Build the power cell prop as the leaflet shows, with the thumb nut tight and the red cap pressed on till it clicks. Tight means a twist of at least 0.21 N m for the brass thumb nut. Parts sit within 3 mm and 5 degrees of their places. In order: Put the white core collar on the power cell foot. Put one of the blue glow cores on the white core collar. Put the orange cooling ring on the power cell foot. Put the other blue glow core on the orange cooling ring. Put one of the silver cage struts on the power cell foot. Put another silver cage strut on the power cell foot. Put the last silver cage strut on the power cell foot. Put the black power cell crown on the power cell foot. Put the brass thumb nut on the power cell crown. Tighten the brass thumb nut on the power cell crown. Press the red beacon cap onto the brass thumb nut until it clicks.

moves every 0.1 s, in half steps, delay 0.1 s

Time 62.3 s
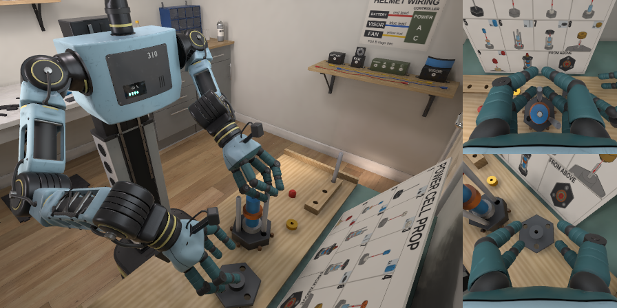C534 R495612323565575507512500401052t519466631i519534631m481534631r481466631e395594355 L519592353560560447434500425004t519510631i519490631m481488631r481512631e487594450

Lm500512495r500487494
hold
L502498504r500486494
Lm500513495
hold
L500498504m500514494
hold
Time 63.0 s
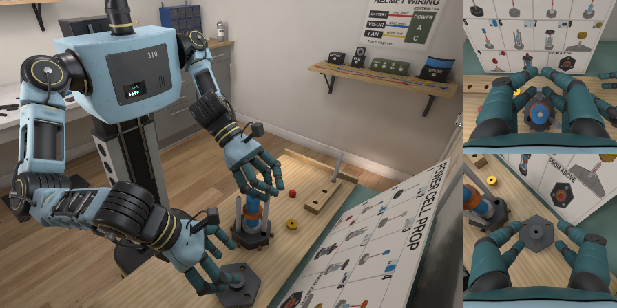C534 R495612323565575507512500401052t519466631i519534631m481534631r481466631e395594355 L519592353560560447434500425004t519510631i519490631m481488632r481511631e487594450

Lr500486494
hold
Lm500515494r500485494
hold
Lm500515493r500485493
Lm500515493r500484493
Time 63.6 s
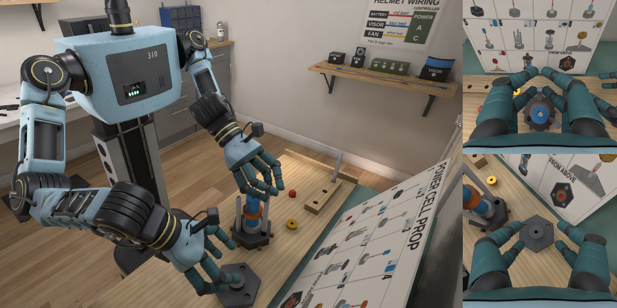C534 R495612323565575507512500401052t519466631i519534631m481534631r481466631e395594355 L519592353560560447434500425004t519510631i519490631m481489632r481511632e487594450

hold
L498504502m500516493r500484492
L498510502
L498514502r500483492
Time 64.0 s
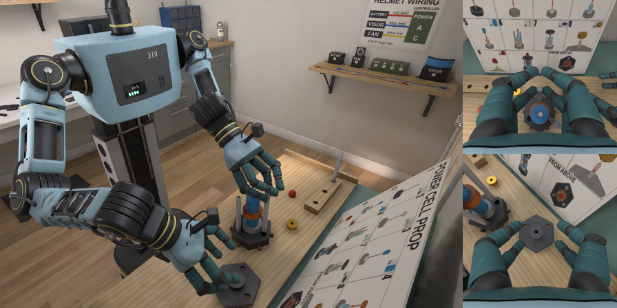C534 R495612323565575507512500401052t519466631i519534631m481534631r481466631e395594355 L519593353560560447434500425004t519510631i519490631m481489631r481511632e487594450

L498516502
L498516502
L500518502m500517493r500483492
L500518504
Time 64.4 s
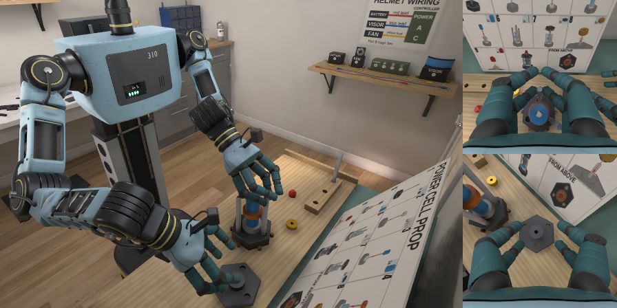C534 R495612323565575507512500401052t519466631i519534631m481534631r481466631e395594355 L519596353560560447434500425004t519510631i519490631m481489631r481511631e486595451

L500518504
Lm500517492r500482492
hold
L498500502m500518492r500482491
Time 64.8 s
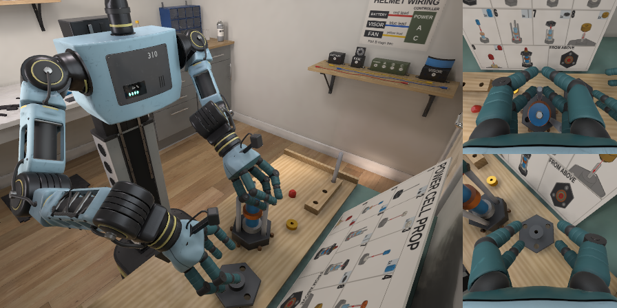C534 R495612323565575507512500401052t519466631i519534631m481534631r481466631e395594355 L519598353560560447434500425004t519510631i519490631m481489632r481511632e486597452

hold
Lr500481491
hold
Lt500504500i500496500m500514492r500485492
Lt500511500i500489500m500506494r500493493
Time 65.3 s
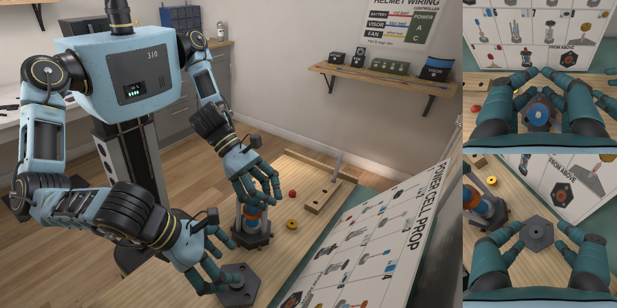C534 R495612323565575507512500401052t519466631i519534631m481534631r481466631e395594355 L518599353560560447434500425004t519510631i519490631m481489632r481511631e486597452

Lm500504494r500495493
Lm500503495r500497494
Lm500501497r500498496
Lm500500498r500499498
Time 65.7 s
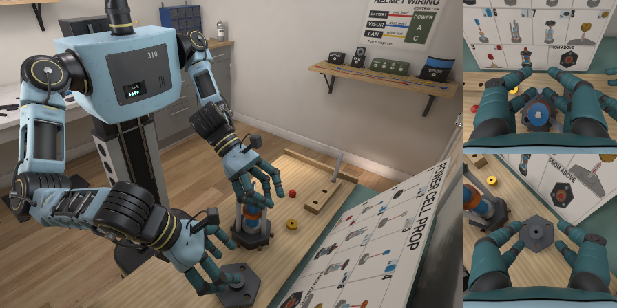C534 R495612323565575507512500401052t519466631i519534631m481534631r481466631e395594355 L518599353560560447434500425023t519520631i519480631m481488628r481512628e486597452

Lm500498500r500501500
Lm500497501r500502501
Lm500496502r500504502
Lm500495503r500506503
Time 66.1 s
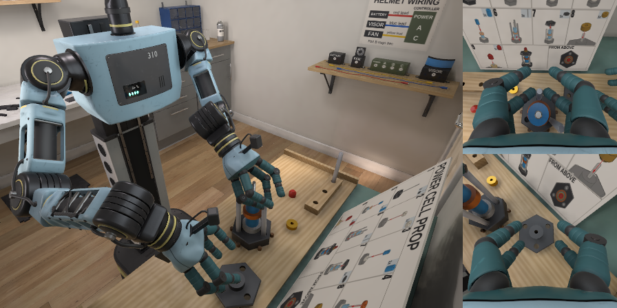C534 R495612323565575507512500401052t519466631i519534631m481534631r481466631e395594355 L518599353560560447434500425025t519521631i519479631m481486627r481513627e486597452

Lm500495503r500506504
Lm500496503r500505503
hold
Lm500498501
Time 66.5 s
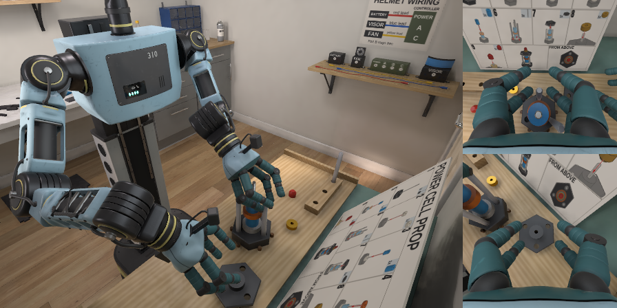C534 R495612323565575507512500401052t519466631i519534631m481534631r481466631e395594355 L518599353560560447434500425025t519521631i519479631m481481631r481520631e486597452

Lm500499500
hold
hold
hold
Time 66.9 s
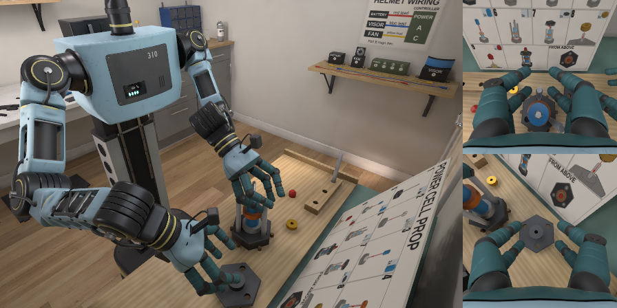C534 R495612323565575507512500401052t519466631i519534631m481534631r481466631e395594355 L518599353560560447434500425025t519521631i519479631m481479631r481521631e486597452

hold
L502496504
L504482502e511490493
L510462503e515482489
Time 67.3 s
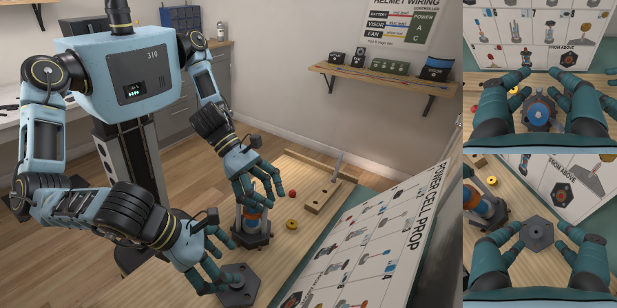C534 R495612323565575507512500401052t519466631i519534631m481534631r481466631e395594355 L518598353560560447434500425025t519521631i519479631m481479631r481521631e486597452

L529444517498502498500e526484498
L551438537498508498500
L573448564496516498500
L587462584496522498500
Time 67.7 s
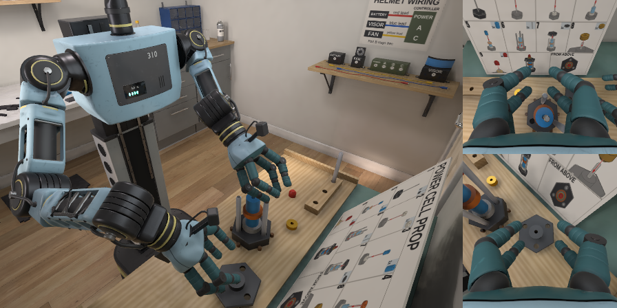C534 R495612323565575508512500401052t519466631i519534631m481534631r481466631e395594355 L523591355559560446433500426025t519521631i519479631m481479631r481521631e490595452

L594480596496526498500e559526589
L596488603494528496500t500501500i500499500m500499500r500501500e558524601
L593498604494528496500e551520609
L591502606494528496500
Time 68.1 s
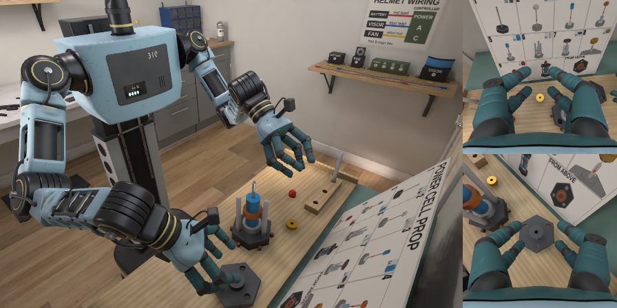C534 R495612323565575508512500401052t519466631i519534631m481534631r481466631e395594355 L538586370551557436423499437026t519521631i519479631m481479631r481521631e499599466

L589508606496528496500
L589510608494528496500
L587514608494528496500
L587518606494528496500
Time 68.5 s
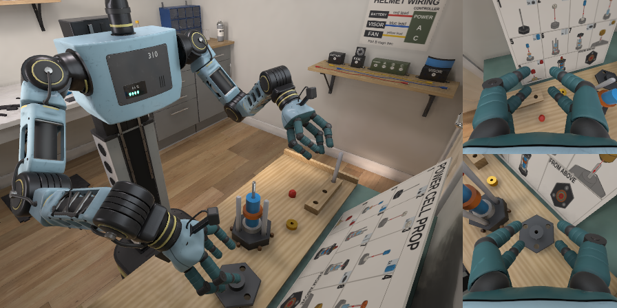C534 R495612323565575507512500401052t519466631i519534631m481534631r481466631e395594355 L554587387541554427413500451027t519522631i519478631m481478631r481522631e506601485

L584522602496520498500
L580524591498514498500
L564526568
L546526544500502500500
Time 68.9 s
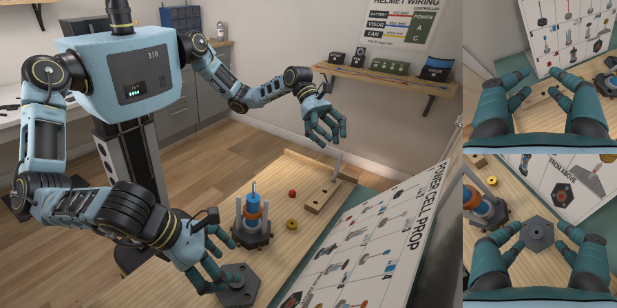C534 R495612323565575507512500401052t519466631i519534631m481534631r481466631e395594355 L569591405531551420407500463027t519522631i519478631m481478631r481522631e508599500

L524518522
L511508509
L502502502
hold
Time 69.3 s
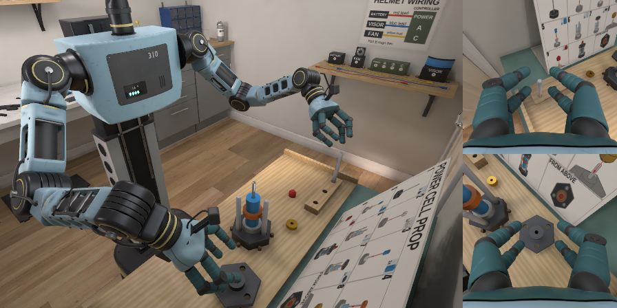C534 R495612323565575507512500401052t519466631i519534631m481534631r481466631e395594355 L575594410530551420407500465027t519522631i519478631m481478631r481522631e509599503

hold
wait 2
L496500500
hold
L496500500
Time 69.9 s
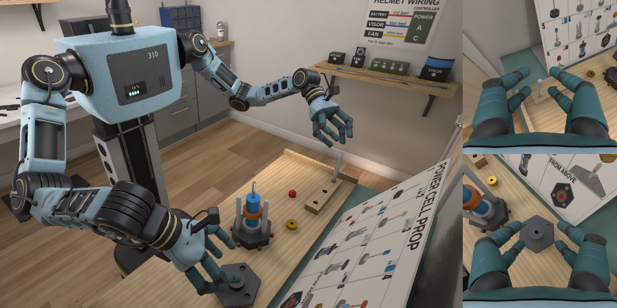C534 R495612323565575507512500401052t519466631i519534631m481534631r481466631e395594355 L575594410531552420407500464027t519522631i519478631m481478631r481522631e509599503

L496498500
hold
hold
L501506494t500498499i500502499m500502499r500498499
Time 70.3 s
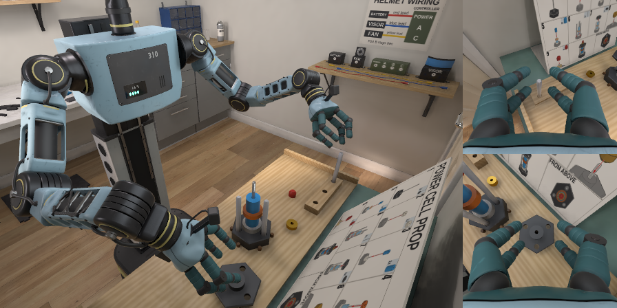C534 R495612323565575507512500401052t519466631i519534631m481534631r481466631e395594355 L575594410531552420407500464027t519522631i519478631m481478631r481522631e509599503

L505514486t500495498i500507498m500507498r500493498
L508522479t500499500i500501500m500501500r500499500
L510524475t500497499i500504499m500504499r500496499
L508524475t500501501i500499501m500499501r500502501
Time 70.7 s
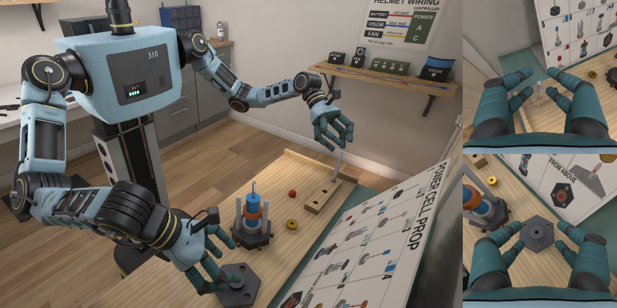C534 R495612323565575507512500401052t519466631i519534631m481534631r481466631e395594355 L576597407531552420407500464021t519519631i519482630m481481630r481518630e509599501

L506522478
hold
L501506494i500499500
hold
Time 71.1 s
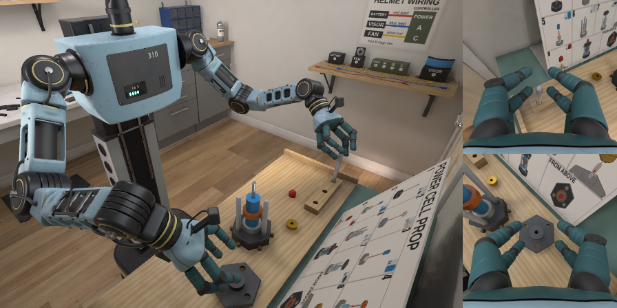C534 R495612323565575507512500401052t519466631i519534631m481534631r481466631e395594355 L577601404531552420407500464023t519520631i519481631m481481631r481519631e509599498

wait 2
Lt500495500i500505500m500505500r500495500
hold
Lt500495500m500505500r500495500
Lt500495500i500505500m500505500r500495500
